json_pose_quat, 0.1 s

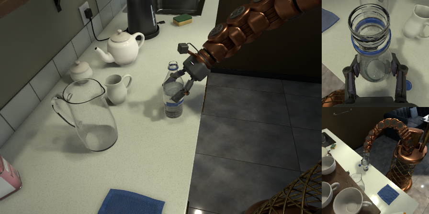R 549 -370 106, 77 21 -60, 26 -96 0, 59. Camera 629 157 584, -6 -69 -72, -99 13 -5
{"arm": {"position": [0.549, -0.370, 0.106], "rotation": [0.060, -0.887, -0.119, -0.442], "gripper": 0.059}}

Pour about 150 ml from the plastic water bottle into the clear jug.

{"arm": {"position": [0.551, -0.363, 0.113], "rotation": [0.056, -0.888, -0.111, -0.442], "gripper": 0.056}}
